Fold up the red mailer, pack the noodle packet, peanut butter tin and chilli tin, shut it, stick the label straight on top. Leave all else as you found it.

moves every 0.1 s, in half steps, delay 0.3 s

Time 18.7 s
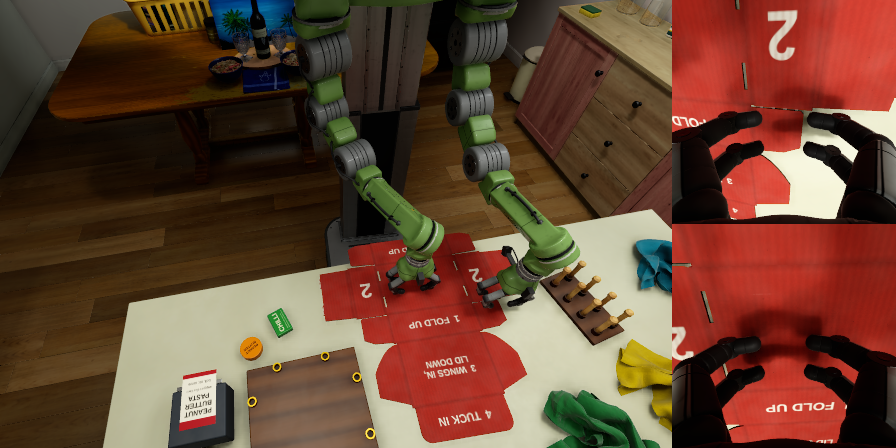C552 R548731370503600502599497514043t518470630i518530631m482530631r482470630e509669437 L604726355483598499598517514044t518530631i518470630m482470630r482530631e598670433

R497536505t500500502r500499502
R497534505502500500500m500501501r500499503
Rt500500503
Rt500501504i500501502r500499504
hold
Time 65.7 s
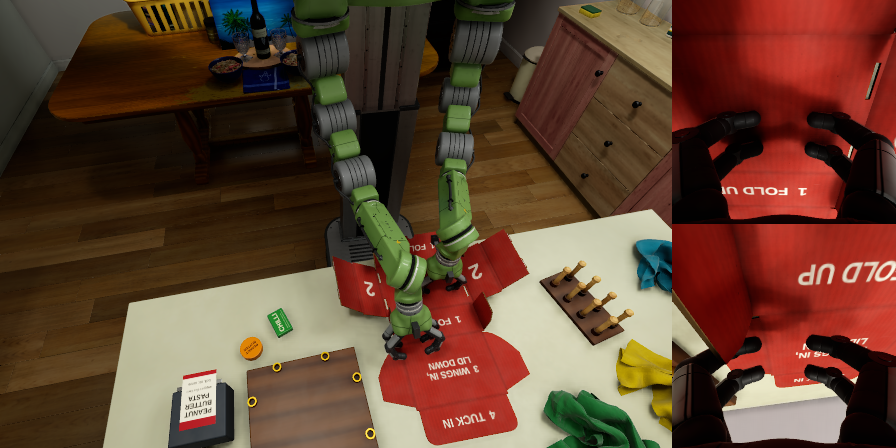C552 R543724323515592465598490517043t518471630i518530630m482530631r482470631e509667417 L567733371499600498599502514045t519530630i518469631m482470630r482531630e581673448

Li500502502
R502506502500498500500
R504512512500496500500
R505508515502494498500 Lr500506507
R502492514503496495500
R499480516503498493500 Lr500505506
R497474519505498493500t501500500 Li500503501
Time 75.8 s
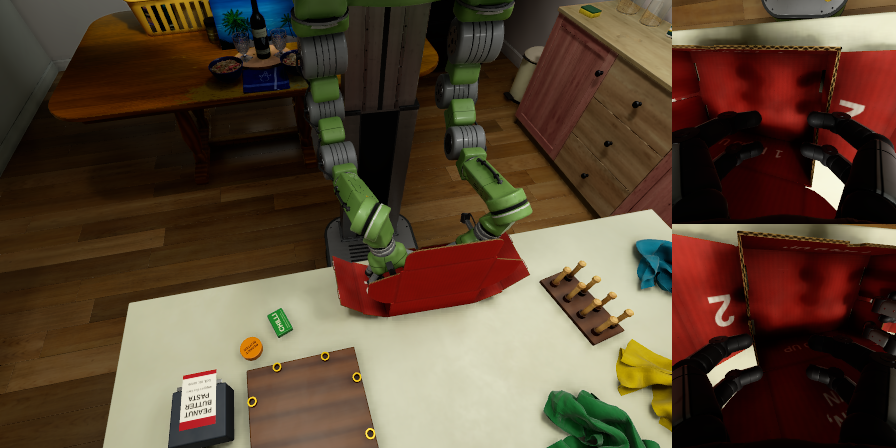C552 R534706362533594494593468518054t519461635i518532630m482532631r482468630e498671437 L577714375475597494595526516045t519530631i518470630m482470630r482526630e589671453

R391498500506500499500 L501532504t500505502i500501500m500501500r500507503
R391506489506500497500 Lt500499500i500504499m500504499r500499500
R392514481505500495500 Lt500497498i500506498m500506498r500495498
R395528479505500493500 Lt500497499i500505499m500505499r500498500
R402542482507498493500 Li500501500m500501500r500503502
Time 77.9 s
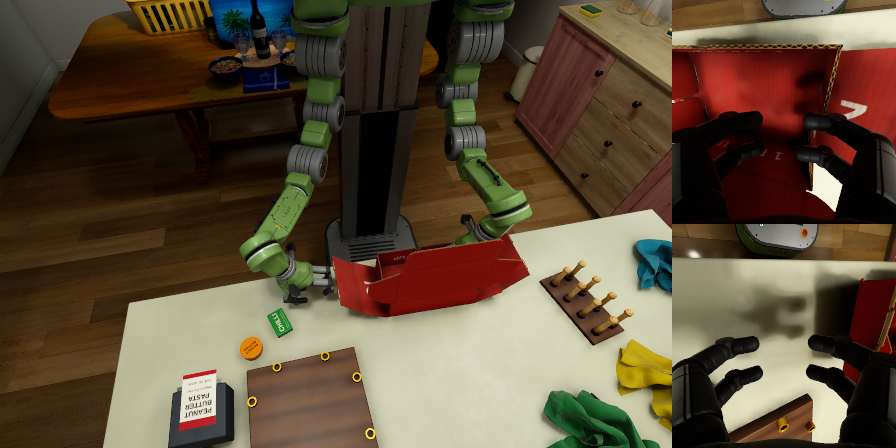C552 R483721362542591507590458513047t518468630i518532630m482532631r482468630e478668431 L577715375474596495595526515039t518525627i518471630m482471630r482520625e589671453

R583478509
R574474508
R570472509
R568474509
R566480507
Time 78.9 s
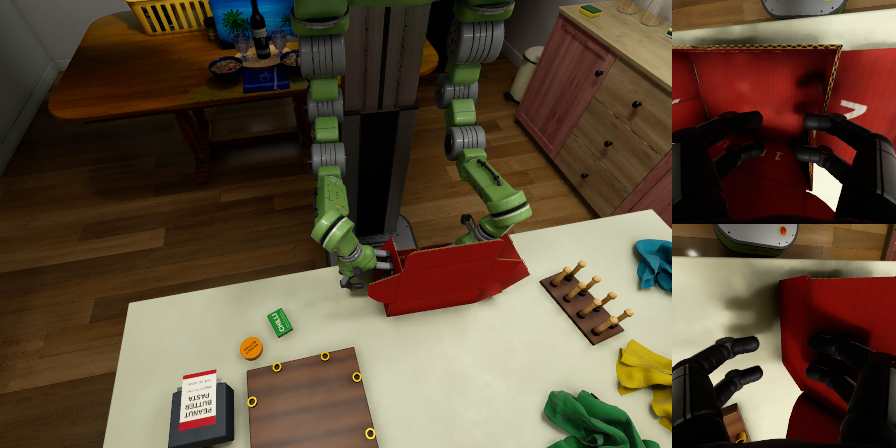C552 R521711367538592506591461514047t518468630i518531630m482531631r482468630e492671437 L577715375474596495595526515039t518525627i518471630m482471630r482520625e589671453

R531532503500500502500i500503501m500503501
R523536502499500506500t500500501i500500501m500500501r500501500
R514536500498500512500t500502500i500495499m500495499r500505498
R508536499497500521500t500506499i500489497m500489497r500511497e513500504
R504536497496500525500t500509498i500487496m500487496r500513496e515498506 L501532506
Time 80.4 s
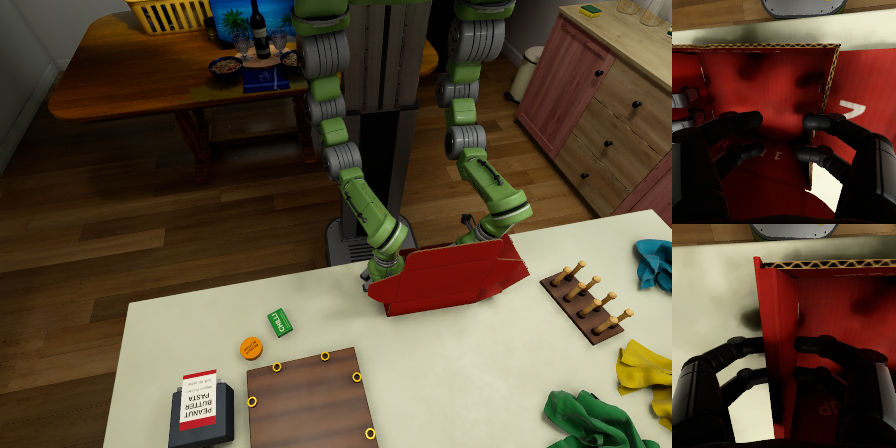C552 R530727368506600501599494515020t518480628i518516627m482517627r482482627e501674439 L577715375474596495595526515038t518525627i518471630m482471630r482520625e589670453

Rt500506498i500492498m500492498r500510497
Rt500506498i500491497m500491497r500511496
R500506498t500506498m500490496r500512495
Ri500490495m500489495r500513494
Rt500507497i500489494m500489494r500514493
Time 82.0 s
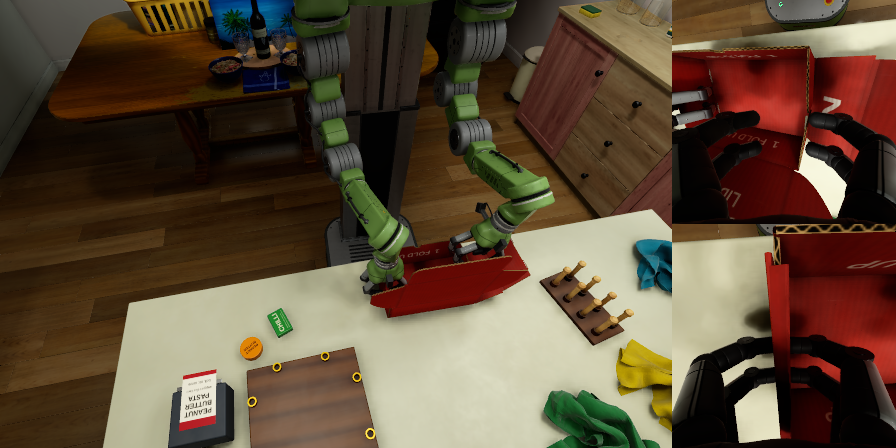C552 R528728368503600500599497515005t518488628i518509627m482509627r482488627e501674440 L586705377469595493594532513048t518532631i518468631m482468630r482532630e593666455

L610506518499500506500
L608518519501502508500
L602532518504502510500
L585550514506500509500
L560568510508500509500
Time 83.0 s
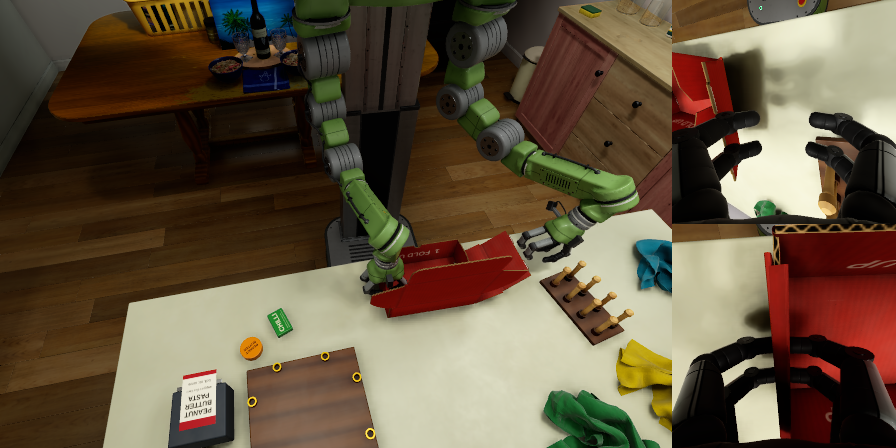C552 R528728368503600500599497515005t518488628i518509627m482509627r482488627e501675440 L633716385458591493590542512048t518532630i518468631m482468630r482532630e613667451

hold
hold
hold
hold
L498496502
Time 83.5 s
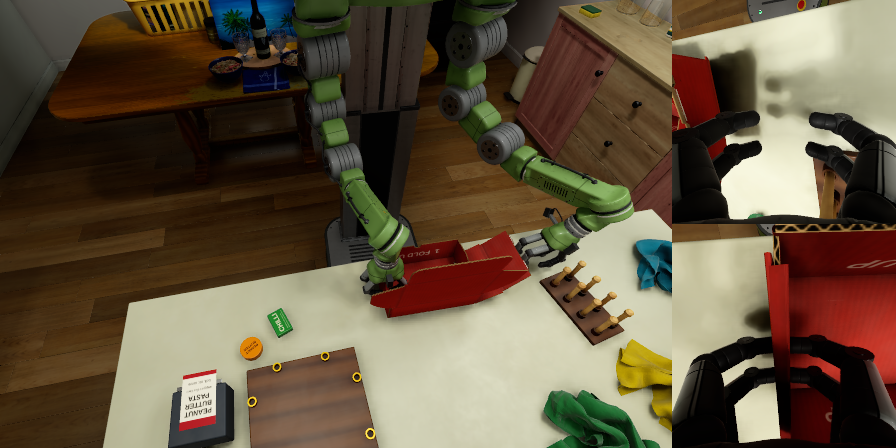C552 R528728368503600500599497515005t518488628i518509627m482509627r482488627e501675440 L632721385458591495590542513048t518532630i518468631m482468630r482532630e613668450

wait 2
Rt500508496r500517490
hold
L496498501
L471496497500498498500
L437490488499498496500
L414488484499498494500
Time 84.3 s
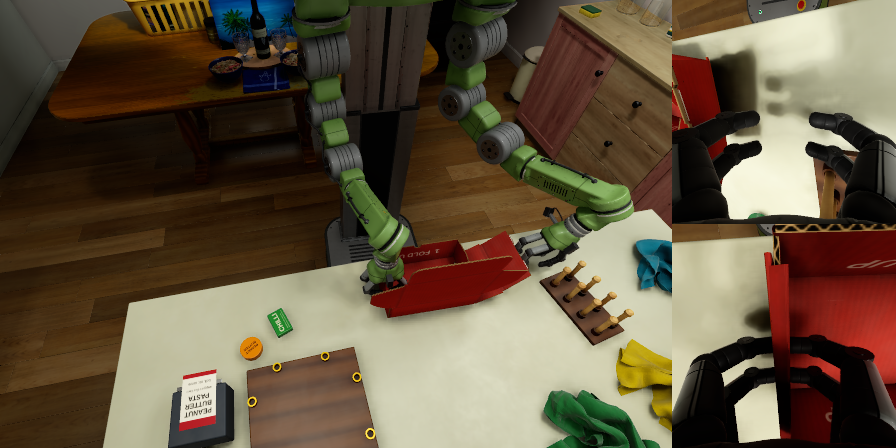C552 R528728368503600500599497515005t518488628i518509627m482509627r482488627e501675440 L632721385458591495590542513048t518532630i518468631m482468630r482532630e613668450

L410484480499498494500e459512511
L414482484e465506508
L423476486e472500505
L429472489
L434470491
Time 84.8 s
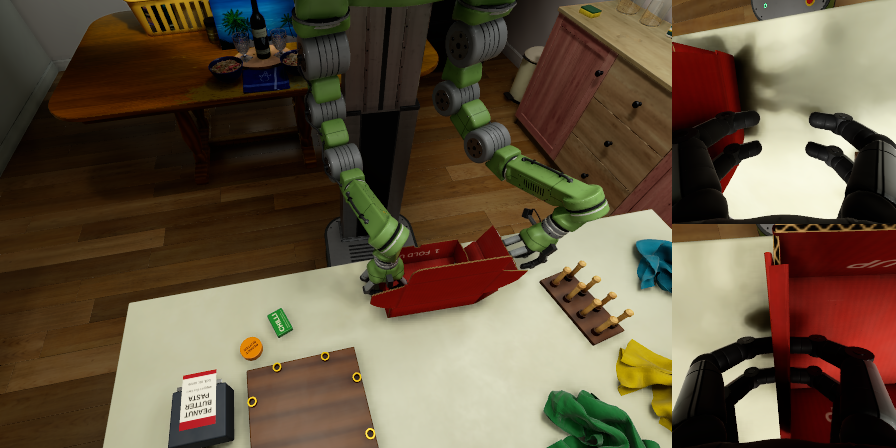C552 R528728368503600500599497515005t518488628i518509627m482509627r482488627e501675440 L615718381462592494591538515048t518532630i518468631m482468630r482532630e605670453

L436474490
L436480490
L440488492
L446494493
L452504494
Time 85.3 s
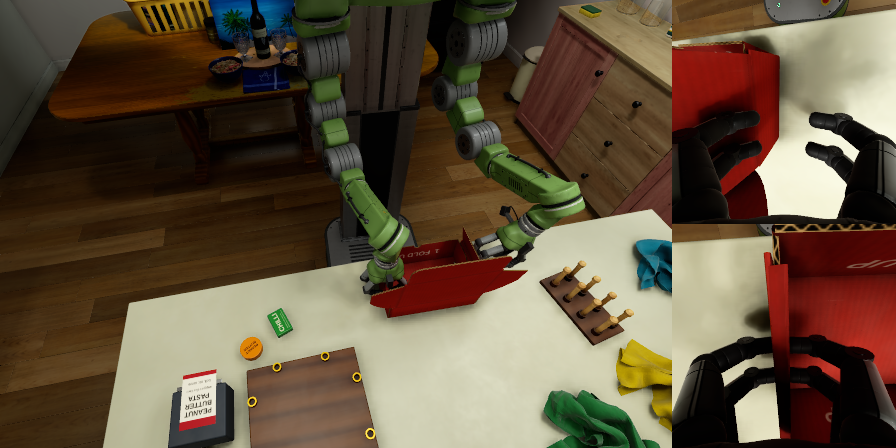C552 R528728368503600500599497515005t518488628i518509627m482509627r482488627e501674440 L598711379462592494591538515048t518532630i518468631m482468630r482532630e598669454

L459516495
L465526496
L471530497502500498500i500499501m500500501r500499500
L482534499503498491500t500499500i500501500m500501500r500498499
L488532500501500484500t500497500i500505499m500505499r500494498
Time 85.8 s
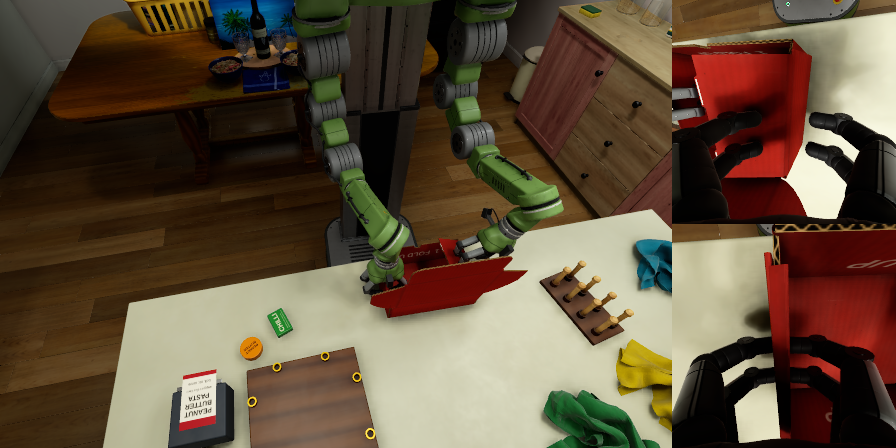C552 R528728368503600500599497515005t518488628i518509627m482509627r482488627e501674440 L586712377462592494591539514046t518532630i518470630m482469630r482532630e594669454

L496532501502500477500t500492498i500512497m500511497r500488496
L498532502504500475500t500495499i500508498m500508498r500492498
L502534502504500473500t500499500i500502501m500501501r500498501
L502534502504500475500t500501501i500499501
L507530503504500477500m500498501
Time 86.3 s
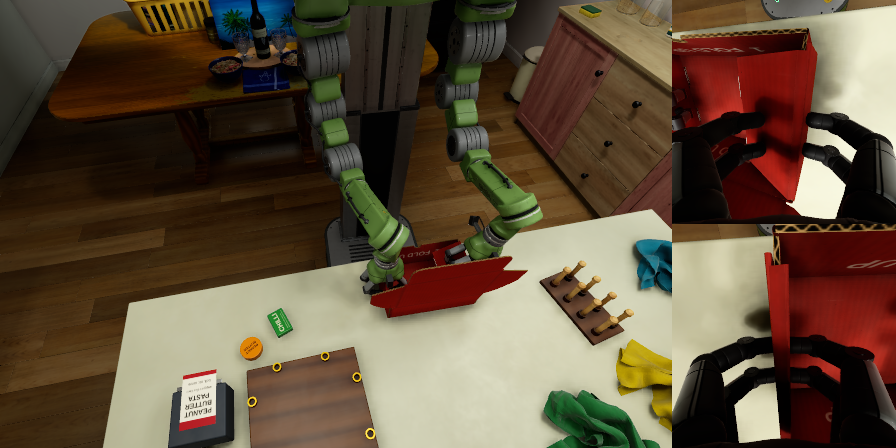C552 R528728368503600500599497515005t518488628i518509627m482509627r482488627e501674440 L583719376473596496595528516037t518527630i518475628m482475628r482526628e591672454

L509524503503500481500t500496499i500505500m500505499r500494499
L509518503502500486500r500494499
L511514502502500488500m500505500
L511510502501500492500t500497500i500505500m500504500r500496500
L509506503t500497500i500505500m500504500r500496500
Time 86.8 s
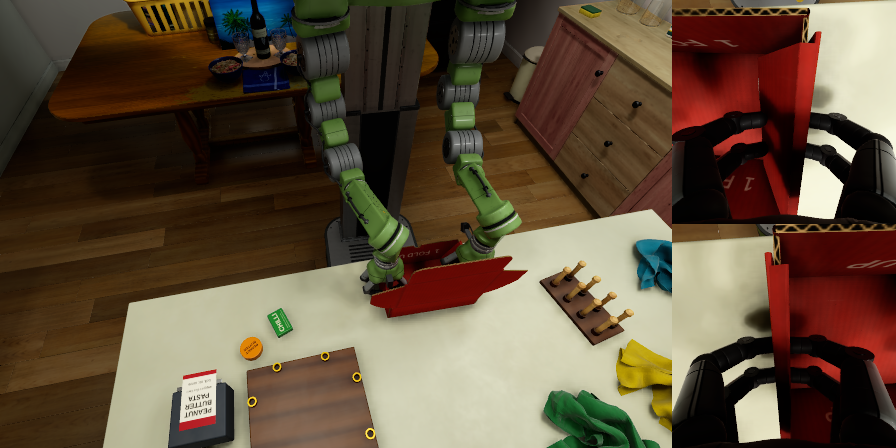C552 R528728368503600500599497515005t518488628i518509627m482509627r482488627e501674440 L584726376492600499598508516033t518525630i518477629m482477629r482523629e588674454

L507504503500500498500t500496499i500506499m500505499r500495499
Lt500495499i500507498m500507498r500495498
Lt500495499i500508498m500507498r500494498
Lt500495499i500508498m500508498r500494499
Lt500496499i500509497m500508497r500494498
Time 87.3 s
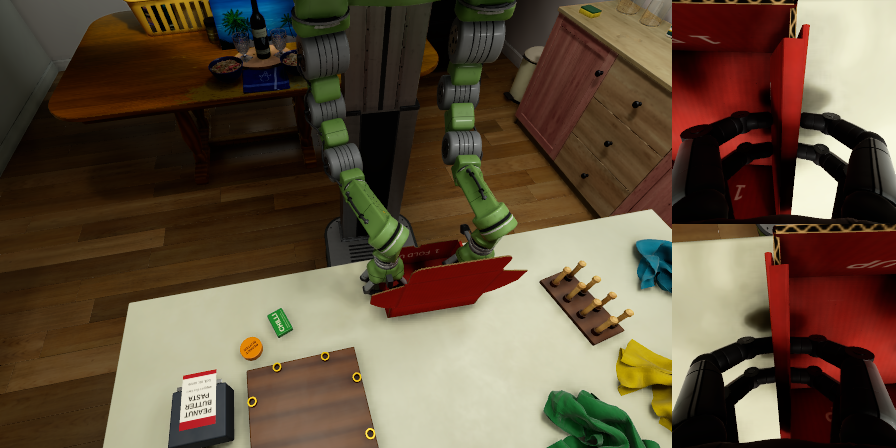C552 R528728368503600500599497515005t518488628i518509627m482509627r482488627e501674440 L587728377497600499599503516022t518520629i518482628m482482628r482517628e588675454

Lt500497499m500509497r500493498
Lt500497499i500510496m500509496r500492497
Lt500496498i500510495m500510495r500492496
Li500509495r500492496
Li500508496m500508496r500492496
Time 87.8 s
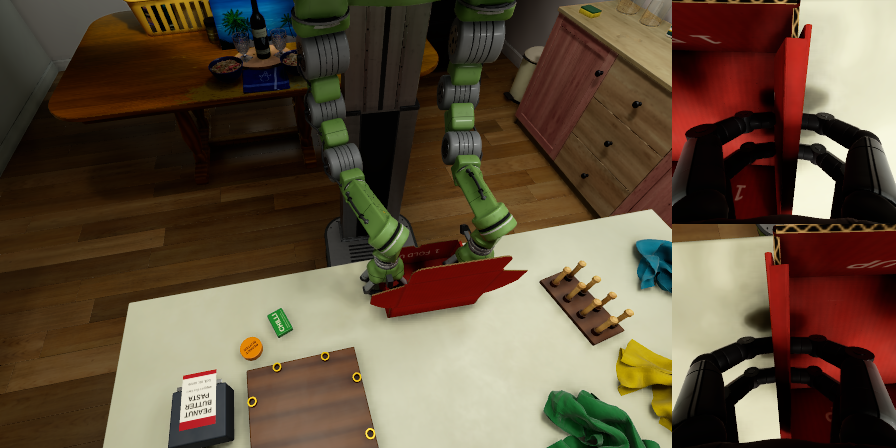C552 R528728368503600500599497515005t518488628i518509627m482509627r482488627e501674440 L586728377497600499599503516013t518515628i518485629m482485628r482514628e588675454

Lt500497499i500508496r500491496
Lt500497499i500508496m500507496r500491496
Lm500508496r500490495
Lt500492498i500513495m500512495r500485494
Rt500507497m500485491r500517489 Lt500491497i500513494m500513494r500484493
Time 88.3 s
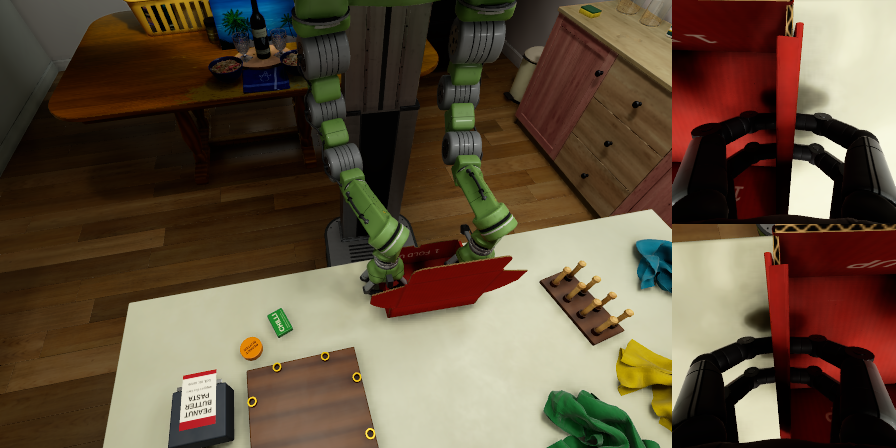C552 R528728368503600500599497515005t518488628i518509627m482509627r482488627e501674440 L587729377497600499599503517007t518512627i518490627m482489627r482512627e588675454

Lt500491496i500514493m500514493r500484492
Rt500506497i500488493m500488493r500514491 Lt500493496i500511494m500511494r500487493
R494508499502500498500t500502499i500495498m500495498r500506497 L504502501500500502500t500498498i500505497m500505497r500495497
R487510494501500496500t500499500i500500501m500500501r500500501 L511504502t500500499i500501500m500501500r500499500
R481510493501500496500i500501500m500501500r500499500 L515504504501500504500t500501500i500499500m500499500r500501500
R477510494501500496500i500499500m500499500r500499501 L519504505501500504500i500501499m500501499r500501500
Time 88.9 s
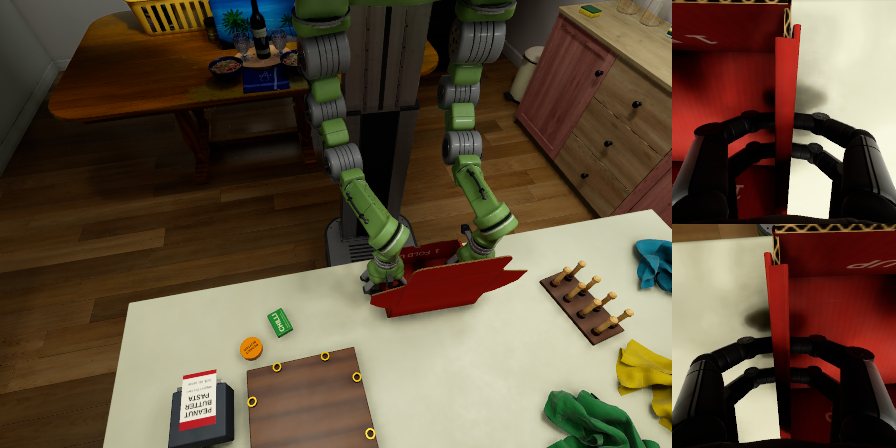C552 R529728368503600500599497515005t518488628i518509627m482509627r482488627e501674440 L587728377497600499599503516005t518511629i518490629m482490628r482511628e588675454

R475508494t500499500i500498499m500498499r500498500 L523506506501500504500t500502500i500502499m500502499r500502500
R473508494499500496500t500497500i500497499m500497499r500497500 L525506506500500502500t500503500i500503498m500503498r500503500
R468510493t500491501i500503499m500503499r500491501 L527508506500500502500t500509501i500497498m500498498r500509501
R466512493502500498500t500486503i500509500m500509500r500485502 L530510507500498502500t500514502i500493498m500493498r500515502
R468516493502502498500t500485503i500511500m500511500r500484503 L528514508500498502500t500515502i500490498m500489498r500517502
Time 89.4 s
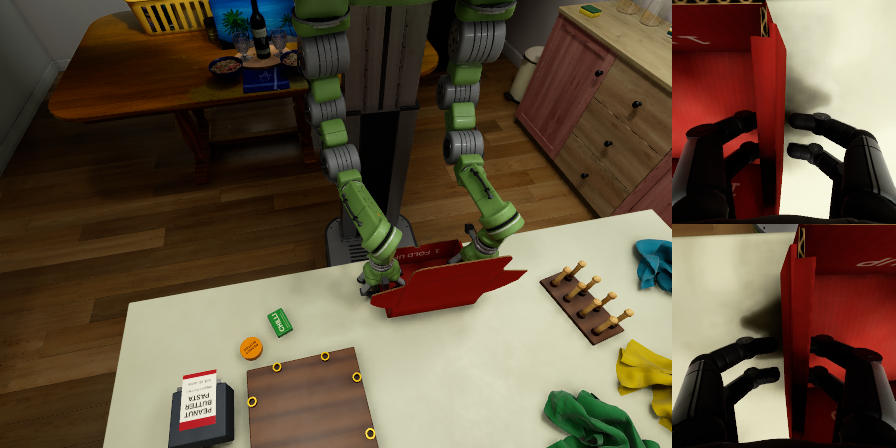C552 R527728367507600501598493516013t518487628i518516629m482517629r482487628e500675439 L589728377493600499598507516013t518512628i518483630m482483630r482512628e589675454

R473520494502502498500i500508500m500508500r500489502 L523518506500500502500t500511501i500493498m500492498r500512501
R481522497 L517524505i500497499m500497499
R486526500m500498500 L513524504t500502501m500501500
R488532502t500500499i500496500m500495500 L509530505i500504500m500504500
R488542502i500494500m500494500 L509540505i500506500m500506500
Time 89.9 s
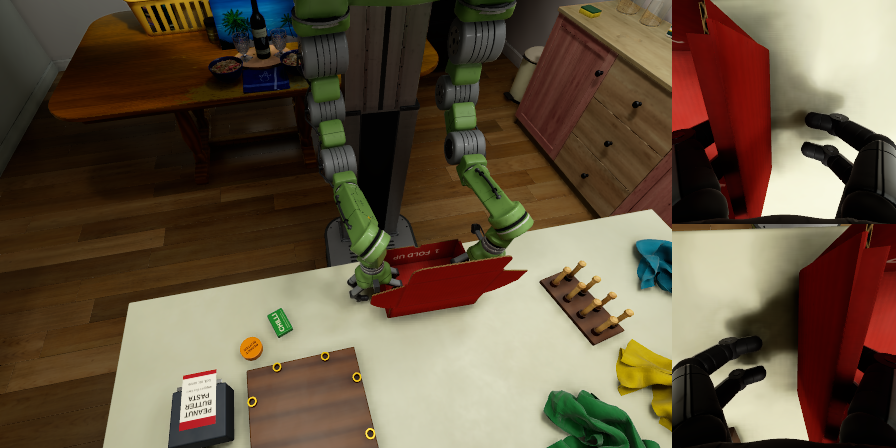C552 R522730366510599502598489515051t518470631i518537630m482537630r482471630e498676439 L593730378490599498598510516049t518529630i518464630m482464629r482529630e591676455

R488544502i500492500m500492500 L509540505i500508501m500507501
R488542502i500491500m500491500 Li500509501m500508501
Ri500491500m500491500 Li500509501m500509501
Ri500491500m500490500 Lt500500499i500510500m500509500
R486540502i500490500m500490500 Li500510500m500509500
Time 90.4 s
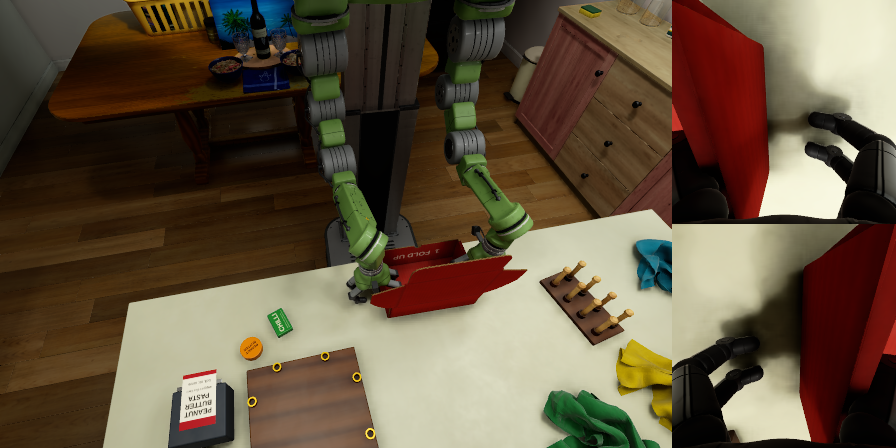C552 R522732365511599500598489515053t518469631i518538630m482538630r482469631e498676438 L594732377490599496598511516053t518531631i518462629m482463630r482531630e591677454

R494530503i500490500m500489500 L501528506i500511500m500510500
R507518505i500490500 L488516504m500510499
R517506507i500491500m500490499 L480504501i500510499
R521488507i500493500 L475486498502500500500
R517454505i500497500 L480452499e495490493
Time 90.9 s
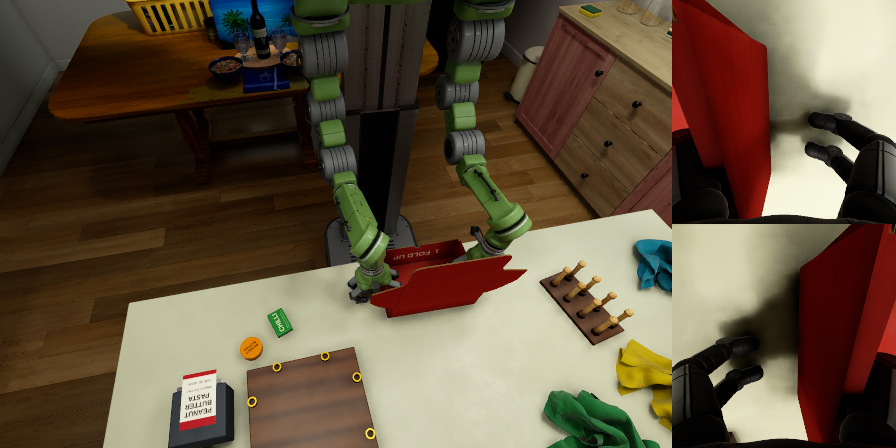C552 R523732366511599501598489515048t518469630i518532631m482533631r482469631e498676438 L592732377490599497598511516048t518531630i518468631m482468631r482531630e591677454

R509422507i500504500m500503500 L488424504i500497500m500496500
R501402506i500506500m500506500 L497402505i500494500m500495500
R495396505i500506500m500506500 L503396506i500494500m500495500
R473404508498500498500 L521402517494500501500
R449420521497500496500 L542418536486500500500
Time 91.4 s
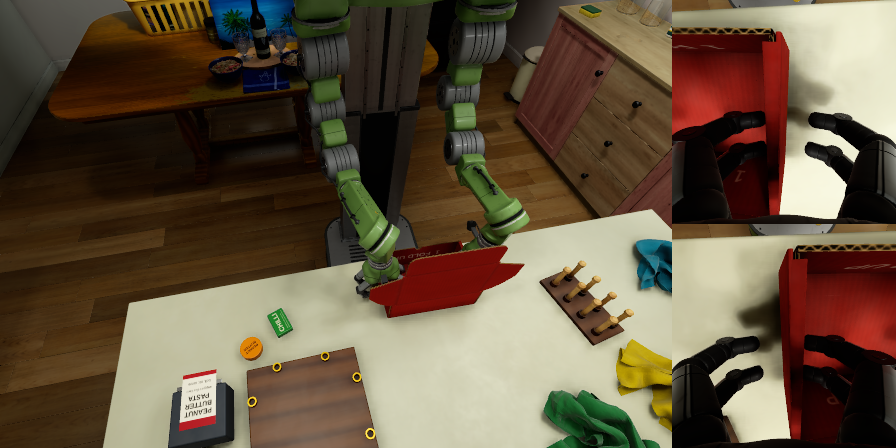C552 R527722367510599502598490515042t518469630i518527631m482526630r482469631e499674439 L588722377490600498598510516042t518531630i518474630m482473630r482531630e589675454

R426432532495500495500 L560432555480500499500
R417438538493498495500 L565440564476500500500
R429454534493498497500 L556456556480500499500
R449470523498500498500 L539470538486500500500
R473486508500500500500 L521486517494500499500
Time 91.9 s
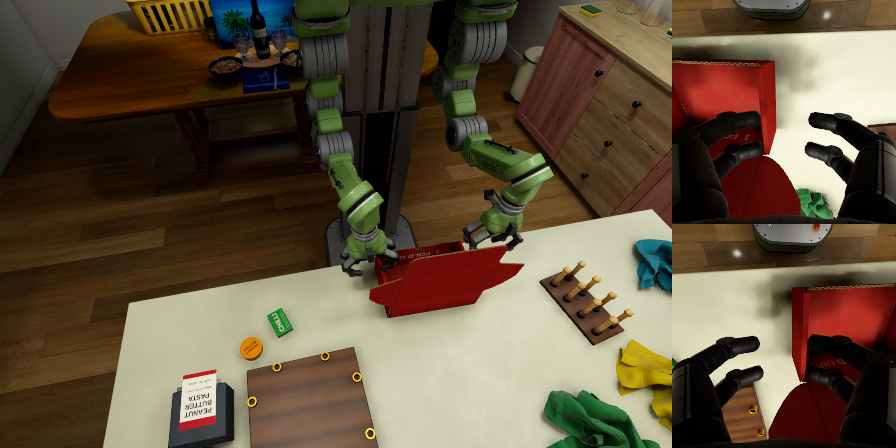C552 R516701371513599498598487516047t518469630i518531631m482531630r482469631e496665443 L597700384490599487598512515046t518531630i518469630m482469630r482531630e591668461

hold
hold
hold
hold
hold
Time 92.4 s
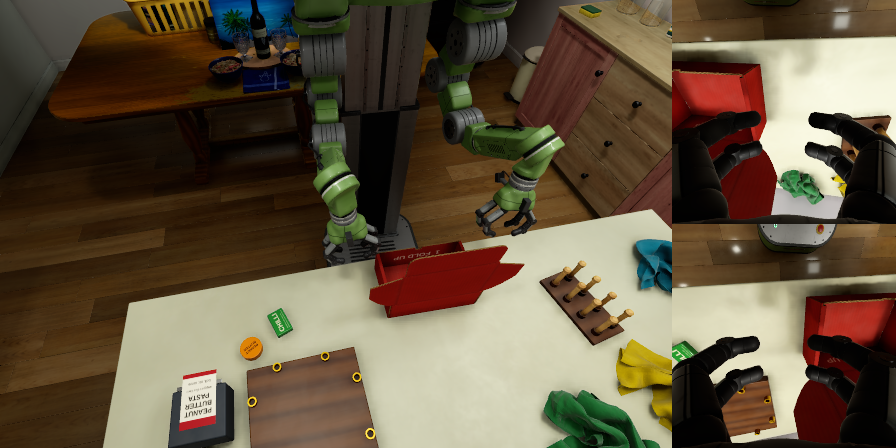C552 R507695374515599496598486516047t518469630i518531631m482531630r482469631e492662448 L604695391490597478598513514046t518531630i518469630m482469630r482531630e591669471

R499498504
R499498506 L501500504
R497498507
L501500504
hold
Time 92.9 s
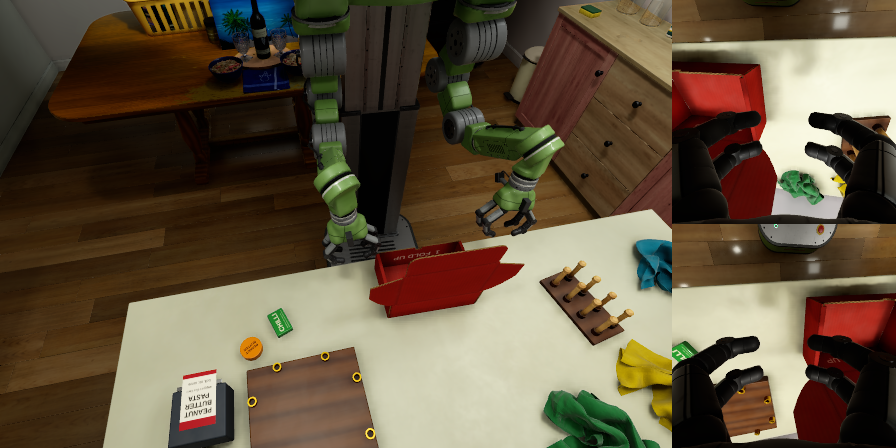C552 R507695375515599496598486516047t518469630i518531631m482531630r482469631e492662449 L604694391491597478598513514046t518531630i518469630m482469630r482531630e591669471

hold
L500498502
B499499501
B498496506
B495491513
B492485521
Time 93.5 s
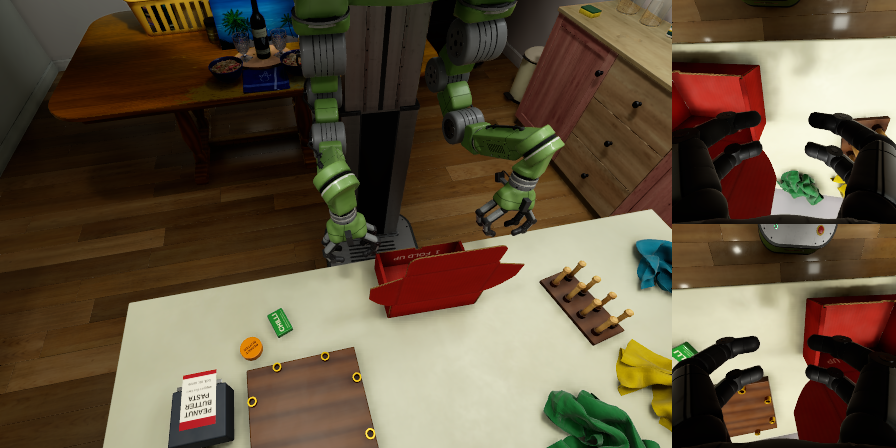C552 R507695375515599496598486516047t518469630i518531631m482531630r482469631e492662449 L605695391491597478598513514046t518531630i518469630m482469630r482531630e591669471

B488480528
B486475536
B483470543
R498498502 B481465549
B479460555
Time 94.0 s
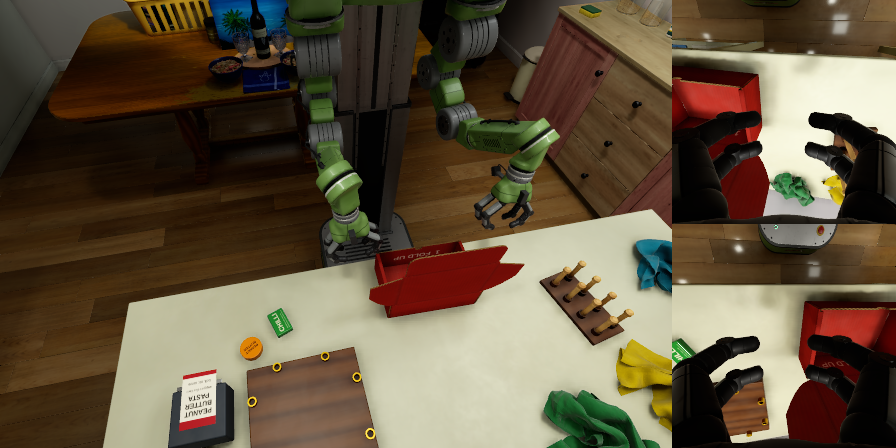C552 R508695376515599497596486523047t518469630i518531631m482531630r482469631e488662449 L605695399492597477597513520046t518531630i518469630m482469630r482531630e587669477

B478456561
B476452566
B474449571
B472446576
B472443580
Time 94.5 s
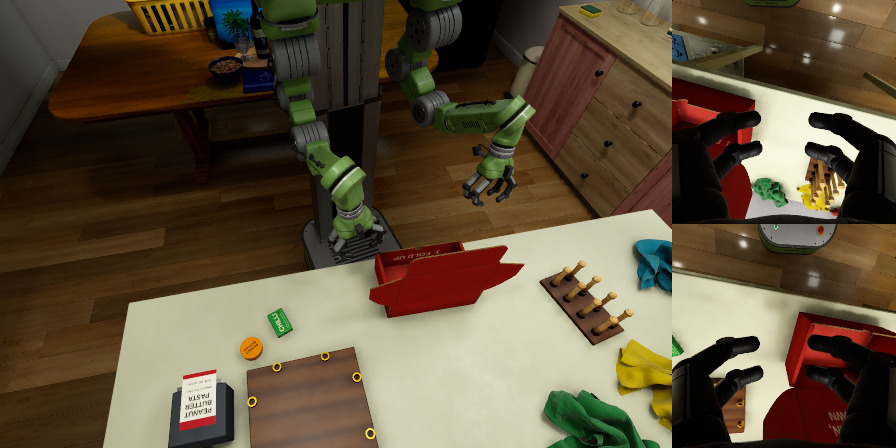C552 R511694381515599500590486541047t518469630i518531631m482531630r482469631e478662448 L601695421496597476591513539046t518531630i518469630m482469630r482531630e570669493

B471440583
B470438585
B469437587
B469436588
B469436588
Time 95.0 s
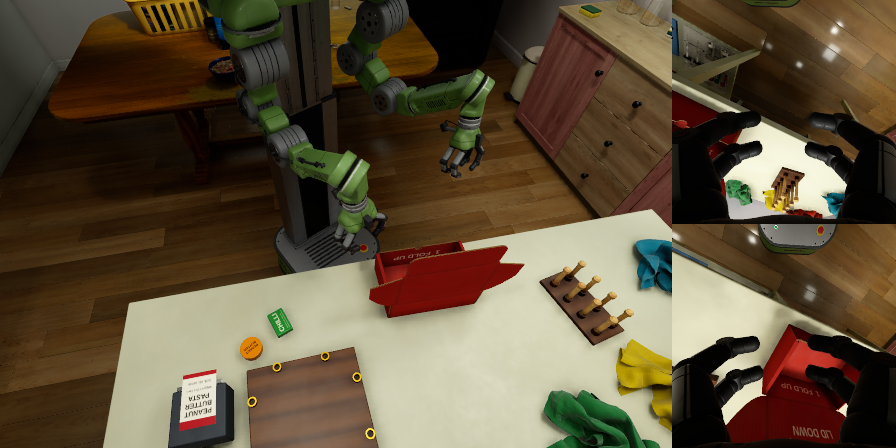C552 R514694387515599504575486565047t518469630i518531631m482531630r482469631e464662443 L589695451503597476577513562046t518531630i518469630m482469630r482531630e540669511

B469437588
B469437587
B469438586
B470439584
B471442581
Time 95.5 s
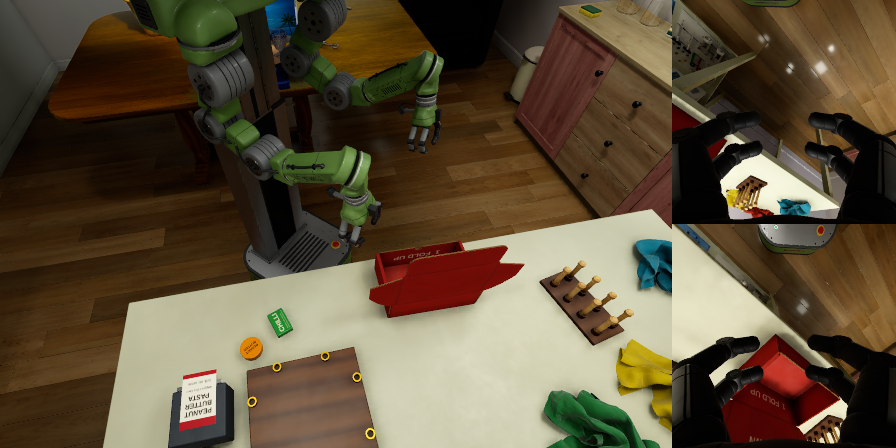C552 R514694395513599508551486585047t518469630i518531631m482531630r482469631e449662432 L565694479511597478554513583046t518531630i518469630m482469630r482531630e500669520

B472444578
B473447575
B475450570
B476454564
B478457559
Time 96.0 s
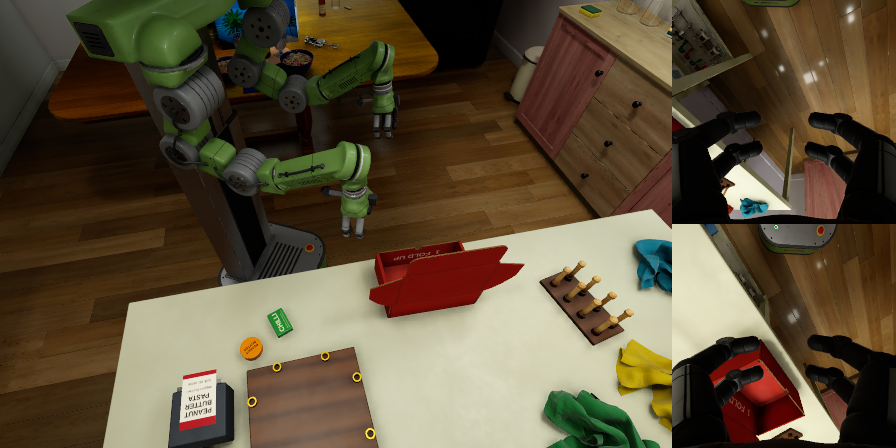C552 R512694401510599512524486596047t518469630i518531631m482531630r482469631e439662418 L537694497517597482527513595046t518531630i518469630m482469630r482531630e462669518

B480462553
B483467547
B485472540
B487477533
B490482525
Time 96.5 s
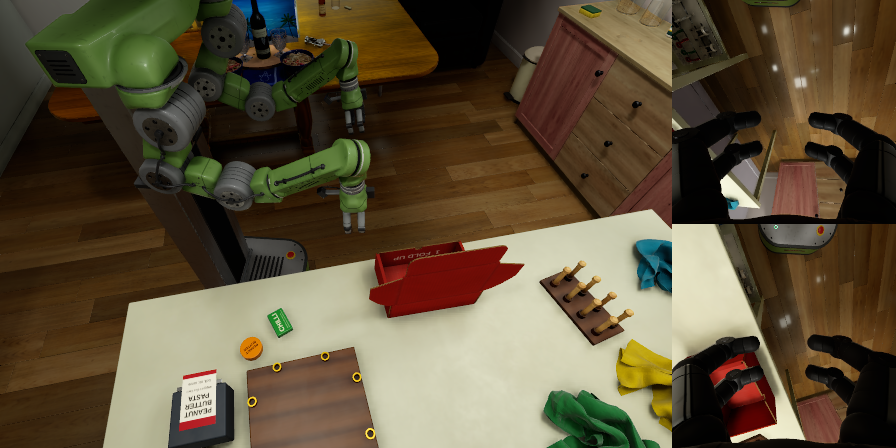C552 R509694405507599514503486599047t518469630i518531631m482531630r482469631e435662406 L513694504520597486506513599046t518531630i518469630m482469630r482531630e434669508

B493488518
B496493510
hold
hold
hold
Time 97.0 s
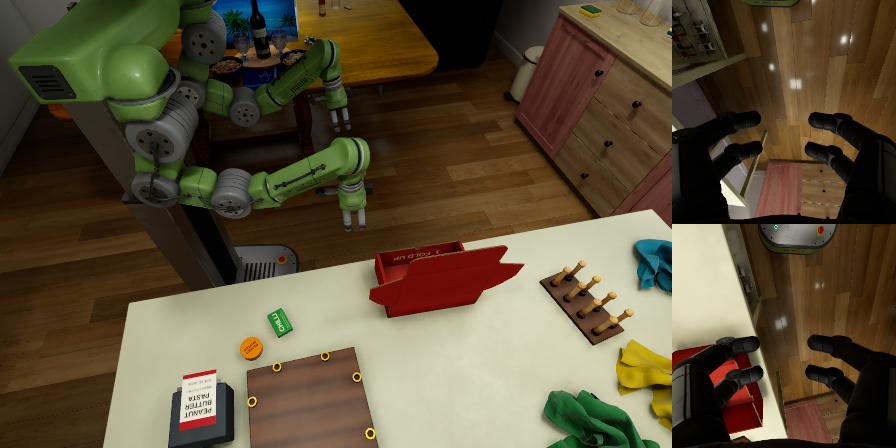C552 R508695407506599514493486599047t518469630i518531631m482531630r482469631e434662400 L502694506521597489496513599046t518531630i518469630m482469630r482531630e422669501

hold
hold
hold
Rt500499501i500501501m500501501r500499501
Rt500492508i500508508m500509508r500491508
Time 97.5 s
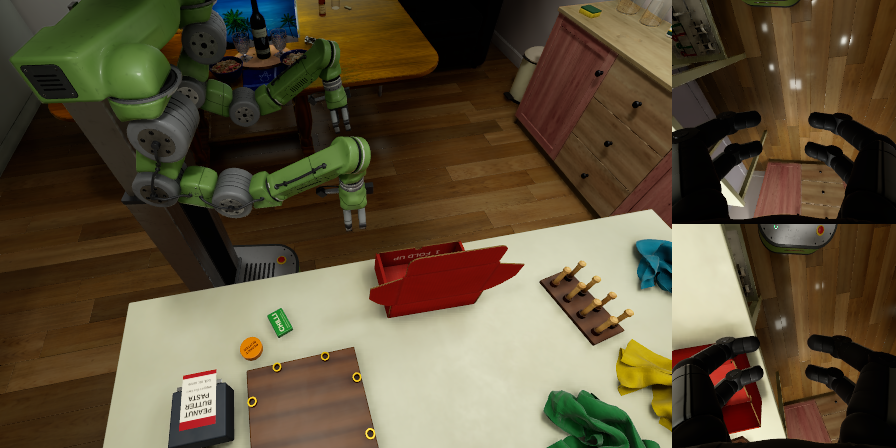C552 R509695408506599514493486599047t518469630i518531631m482531630r482469631e433662400 L502695507521597488496513599046t518531630i518469630m482469630r482531630e421669501

Rt500480515i500523515m500523516r500477515
Rt500466514i500534514m500534514r500466514
Rt500470508i500528508m500528508r500472508
Rt500481501
Rt500491499i500509500m500509500r500491500
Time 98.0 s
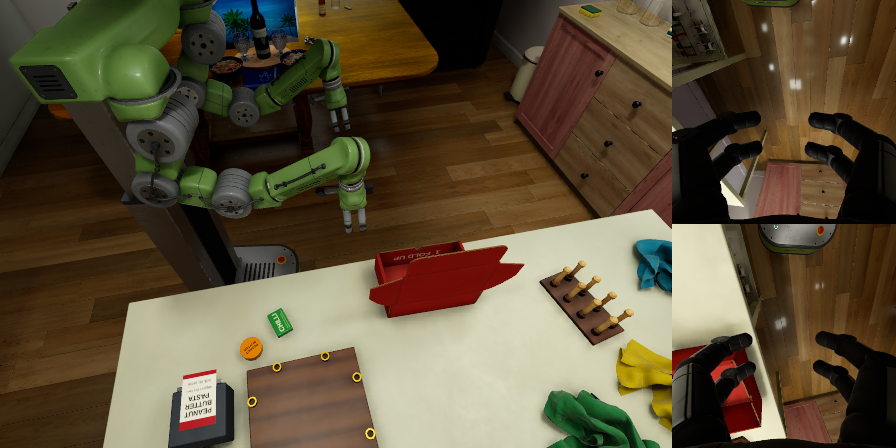C552 R508695408506599514493486599078t519454643i518548643m482548643r482452643e433662400 L502695507521597488496513599046t518531630i518469630m482469630r482531630e421669501

Ri500505499
hold
R495498495500502498500t500509500i500496500m500495500r500505500
R489498480497506496500t500513500i500490500m500489500r500511500
R479500457495514493500t500512500i500489500m500489500r500511500
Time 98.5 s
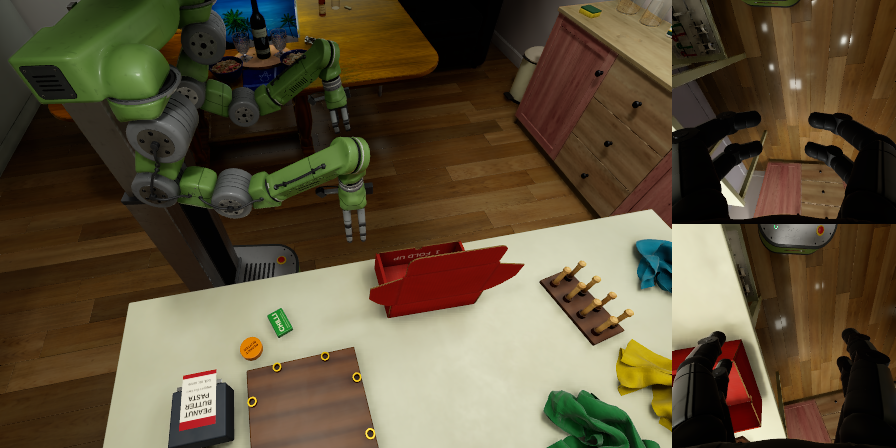C552 R508695408506599514493486599126t519426647i518574647m482574647r482426647e433662400 L502695506521597488496513599046t518531630i518469630m482469630r482531630e421669501

R466500429492524489500t500508499i500490499m500490499r500510499
R454500406491530483500t500505499i500490499m500490499r500510499
R446498391489536480500t500504500i500489500m500489500r500510500
R442500382487540480500t500505500i500488500m500488500r500511500
R442500378487542480500t500506500i500488500m500488500r500512500
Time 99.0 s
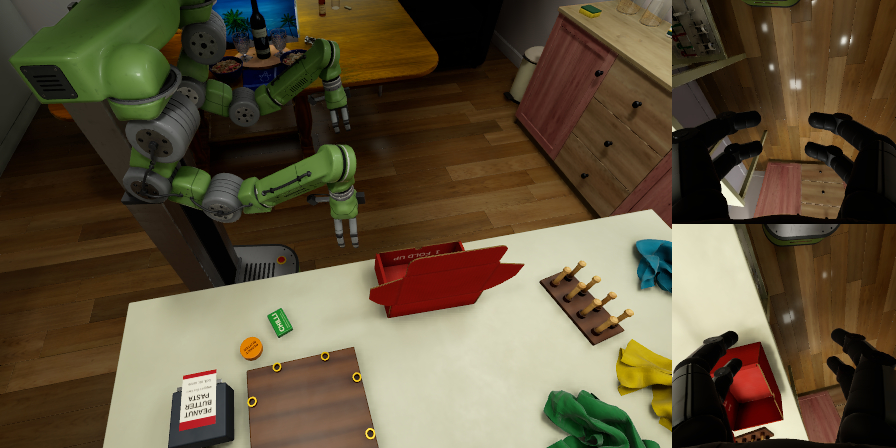C552 R504695397513599509505490599102t519442647i518560647m482559647r482440647e427665398 L502695507521597488496513599046t518531630i518469630m482469630r482531630e421669501

R442500378487542480500t500507500i500495500m500495500r500510500
R443500378485542480500t500508500i500495500m500495500r500504500
R442500378485542480500t500508500r500502500
R442500378487542482500t500501500i500491499m500491499r500508499
R442502378490542486500t500497500i500499500m500499500r500501500
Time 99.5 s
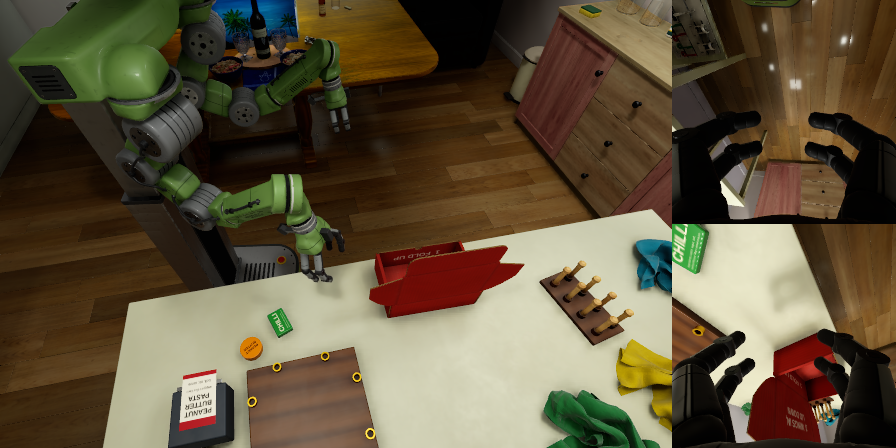C552 R490694366532594491538496593079t519451646i518545647m482545647r482456647e411674399 L502695506521597488496513599046t518531630i518469630m482469630r482531630e421669501

R441506376494542491500t500502500
R439508376499542496500t500504500
R438510378504542501500i500501500
R438510378507542505500e540508435 Le500498500
R438510378507540507500t500501500
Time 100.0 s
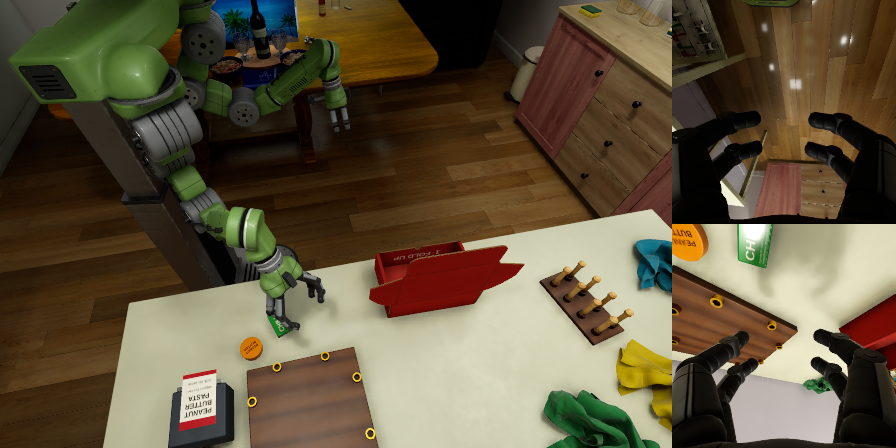C552 R475695335537588472568495574070t519455646i518542647m482541647r482459647e408680402 L502694507521597488496513599046t518531630i518469630m482469630r482531630e421669501

R437510377509540507500
R438510378509542507500
R436510379509542507500
R436510379509542507500
R436510379509542507500
